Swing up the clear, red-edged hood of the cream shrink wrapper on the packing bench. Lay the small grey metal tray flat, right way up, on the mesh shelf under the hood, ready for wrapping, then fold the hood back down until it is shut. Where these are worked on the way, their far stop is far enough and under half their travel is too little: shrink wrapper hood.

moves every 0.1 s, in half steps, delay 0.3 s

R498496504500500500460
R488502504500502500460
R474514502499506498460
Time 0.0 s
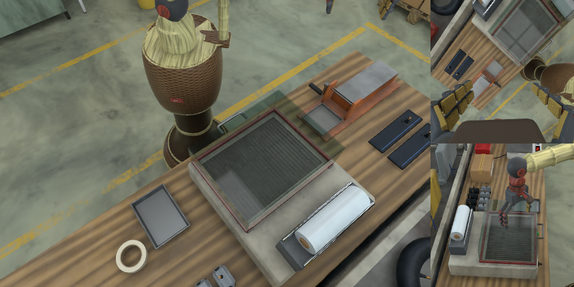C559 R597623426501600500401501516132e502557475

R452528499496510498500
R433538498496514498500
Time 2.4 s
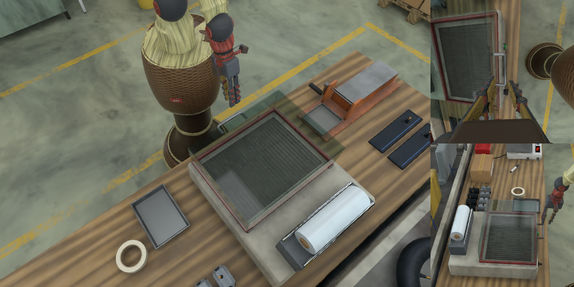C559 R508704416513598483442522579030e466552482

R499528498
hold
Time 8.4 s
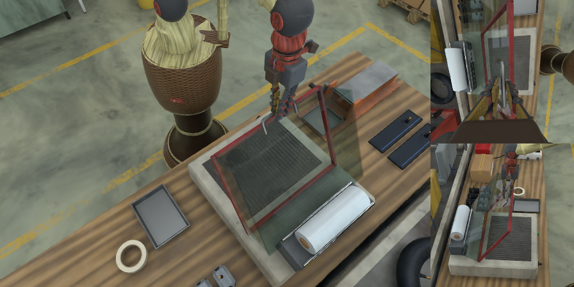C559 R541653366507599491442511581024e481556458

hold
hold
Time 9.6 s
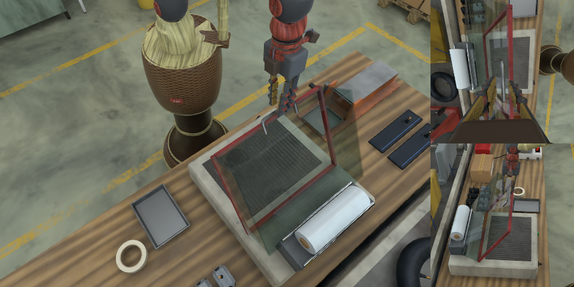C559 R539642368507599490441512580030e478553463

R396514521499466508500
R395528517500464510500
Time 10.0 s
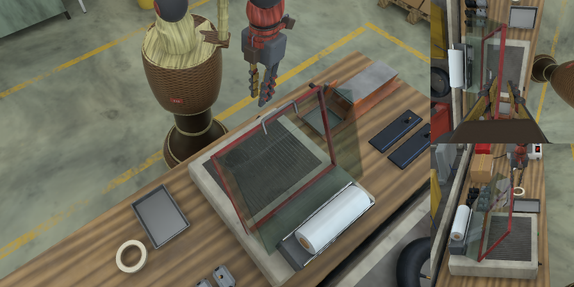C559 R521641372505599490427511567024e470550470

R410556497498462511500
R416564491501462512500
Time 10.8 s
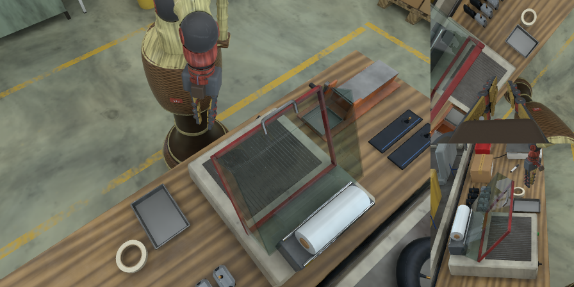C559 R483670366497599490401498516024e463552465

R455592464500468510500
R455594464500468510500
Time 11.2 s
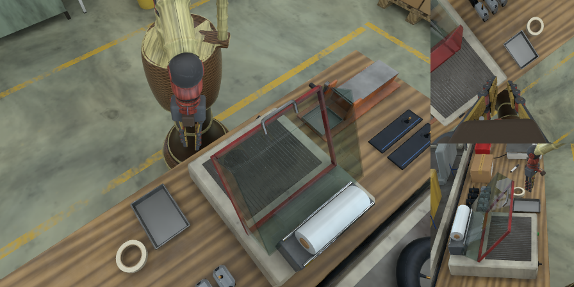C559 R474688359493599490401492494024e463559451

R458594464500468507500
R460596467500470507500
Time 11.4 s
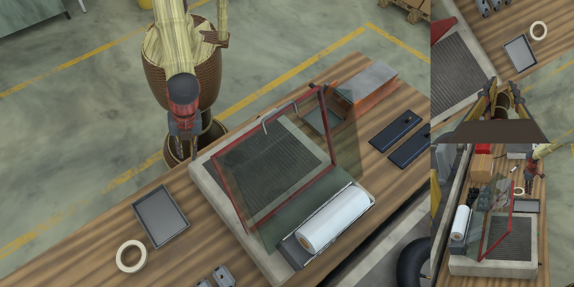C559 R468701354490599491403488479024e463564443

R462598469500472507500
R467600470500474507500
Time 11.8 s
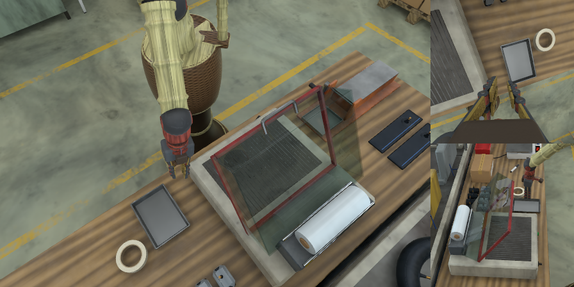C559 R460719347488599490410485460024e461576428

R478604481500484503500
R483598488500488503500
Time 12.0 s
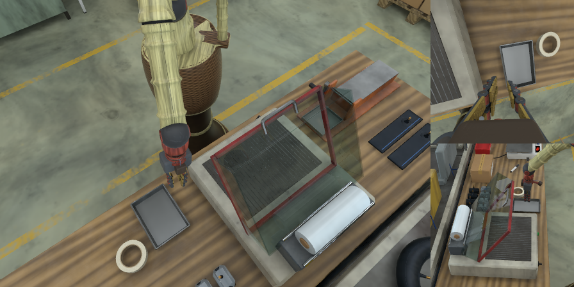C559 R457730344486599490414483452024e461584421

R490586493498492501500
R496564498497496502500
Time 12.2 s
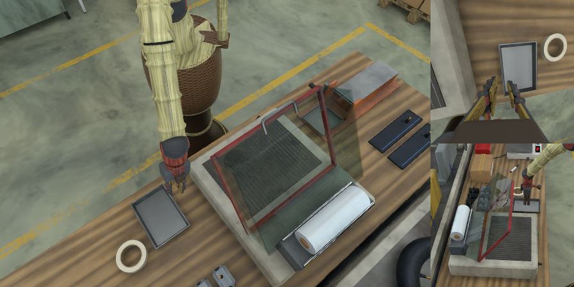C559 R455742342485598490417482447024e460592415

R498544501
R501520502
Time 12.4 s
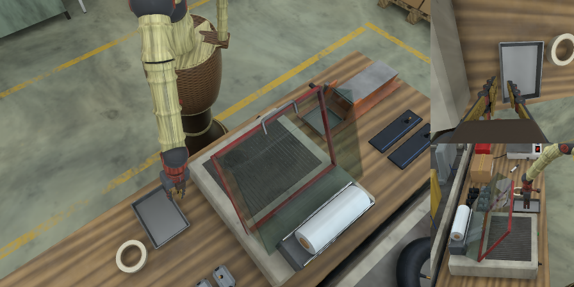C559 R454752341485598490419482444024e460599410

hold
R499496498499500498500
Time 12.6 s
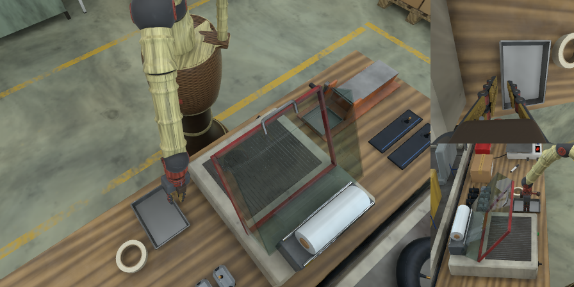C559 R453757341484598489419481444024e460603409

hold
hold
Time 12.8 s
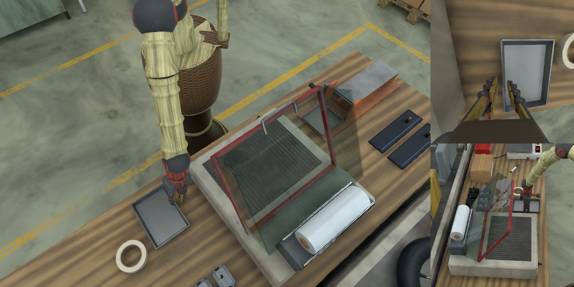C559 R454758341484598489419481444024e460604408

hold
R498500501
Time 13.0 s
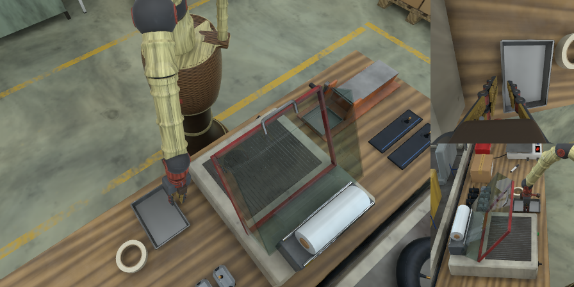C559 R453758340485598489419481444024e460604408

R497502500
R496506501
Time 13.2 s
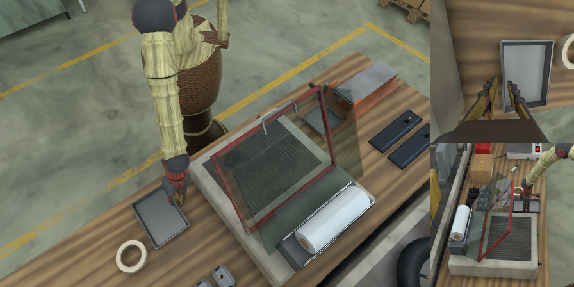C559 R453758340485598489419481444024e460604408

R496506501
R496506501
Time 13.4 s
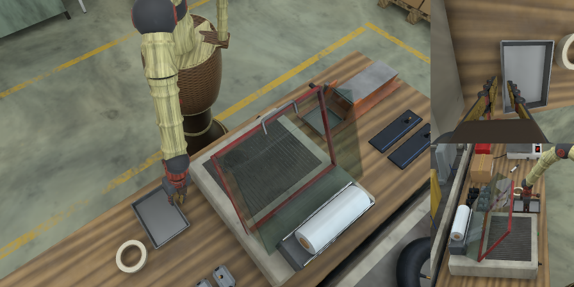C559 R453759340485598489419481444024e460604408

R496506498
R496506498
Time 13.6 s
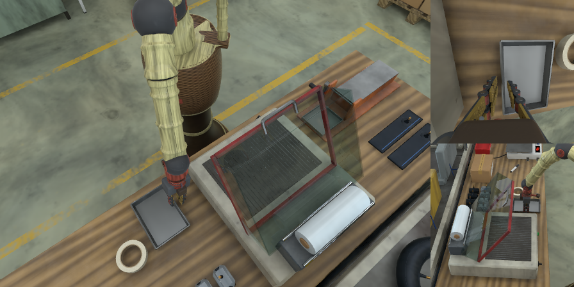C559 R453760340485598489419481444024e460605407

R497506500500502500500
R499504498
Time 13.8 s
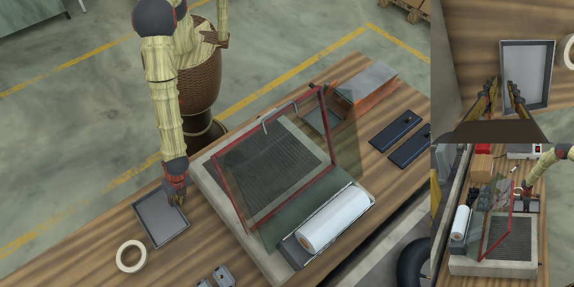C559 R453761339485598489419481444024e460606407

R497504500
R496506501
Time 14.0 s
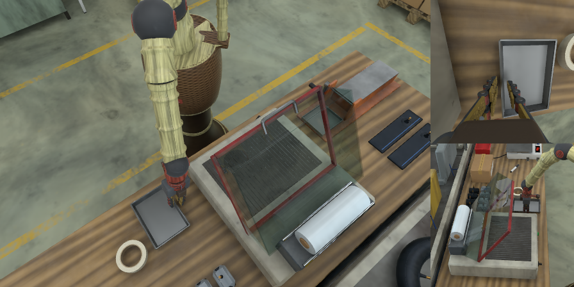C559 R452762339485598489419481444024e459607406

R496508501
R498508501
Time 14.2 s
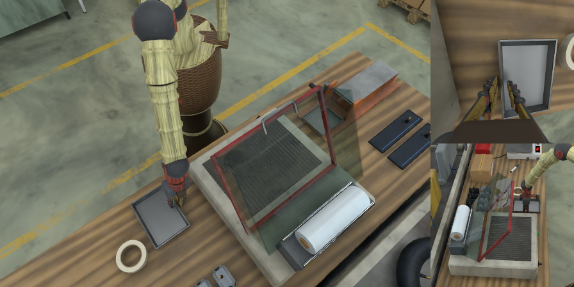C559 R452763339484598490419481445024e459608406

R498506501
R498506501
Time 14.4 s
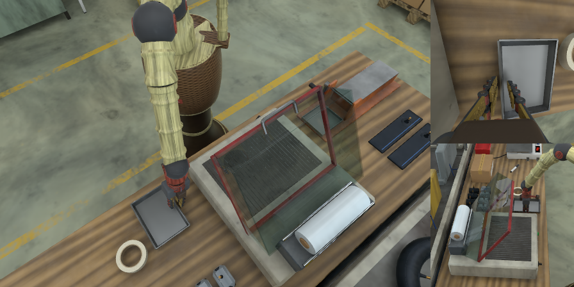C559 R452764339484598490419481445024e459609405

R496506501
R496506501
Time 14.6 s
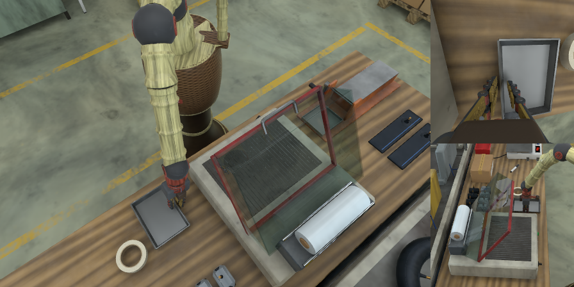C559 R452765339484598490419481445024e459610405

R497506502
R498506501
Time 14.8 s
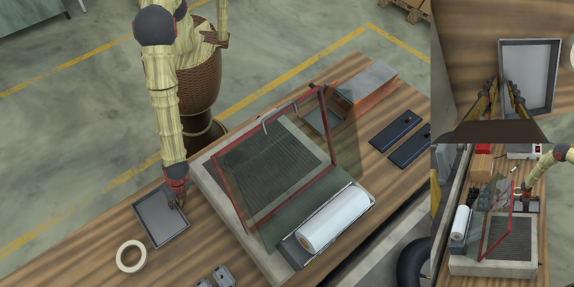C559 R452766338484598490419481445024e459611404

R500496503
hold
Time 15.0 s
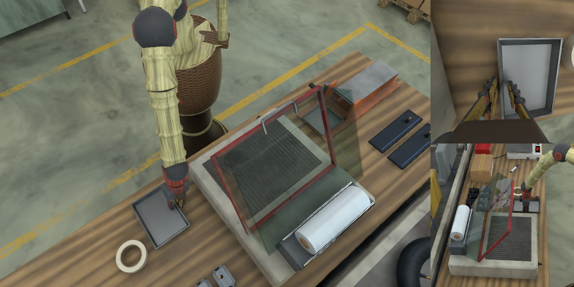C559 R452767338485598489419481445024e459611404

hold
hold
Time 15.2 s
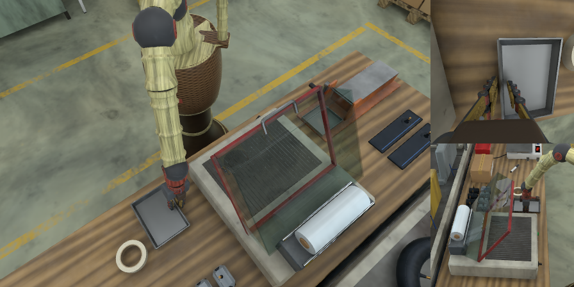C559 R452767338485598489419481445024e459611404

hold
hold
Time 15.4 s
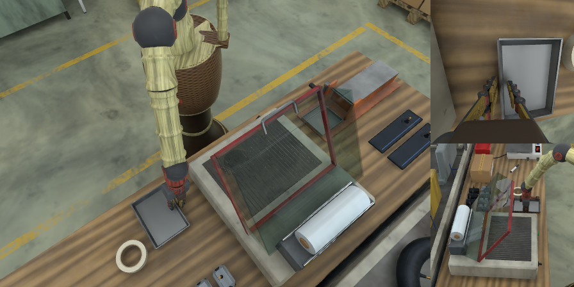C559 R452767338485598490419481445024e459611404

R500500503
R498502501500500500476
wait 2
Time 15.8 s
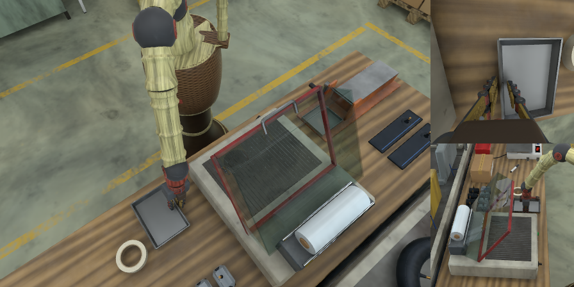C559 R452767338485598489419481445024e459611404

hold
hold
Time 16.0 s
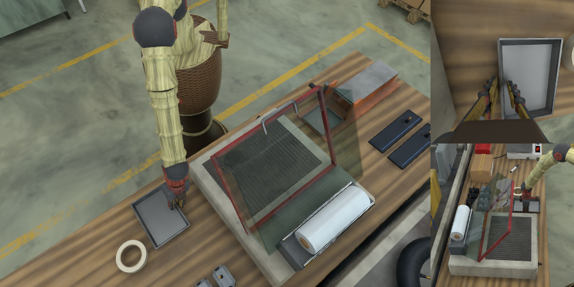C559 R452767338485598489419481445024e459612404

hold
R498498504
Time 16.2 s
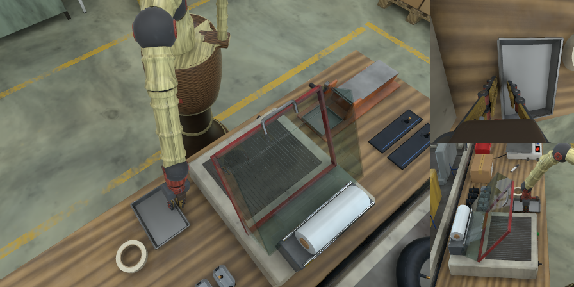C559 R452767338485598490419482445022e459612404

hold
hold
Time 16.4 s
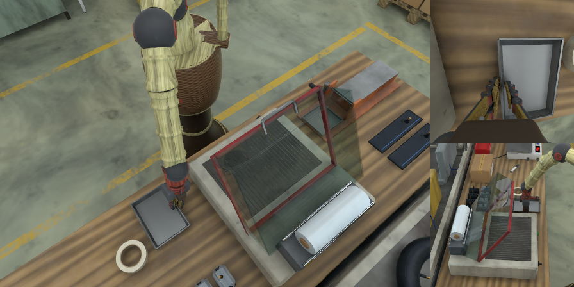C559 R452767338485598490419481445008e459612404

hold
R498496504500500500500
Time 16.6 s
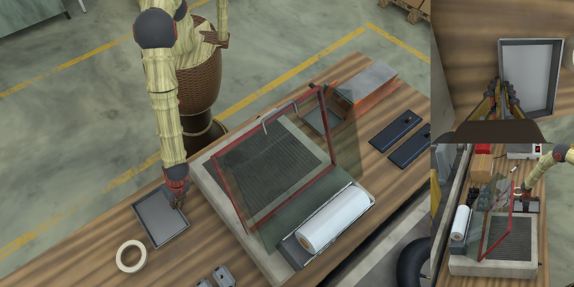C559 R452767338484598489419481445007e459612404

R498490504498500501500
R498482504498500504500
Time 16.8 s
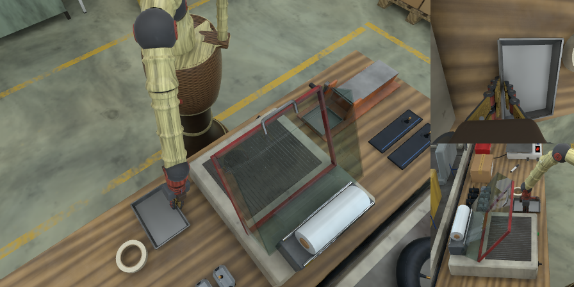C559 R452767338484598489419480445007e460612404

R498470504494500509500
R498456504490500513500
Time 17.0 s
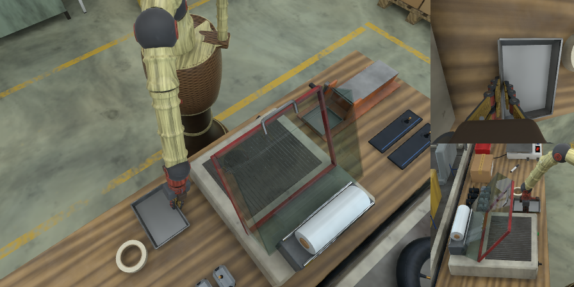C559 R452767338481597487420477445006e460611405

R501438504493500508500
R500416500496500505500
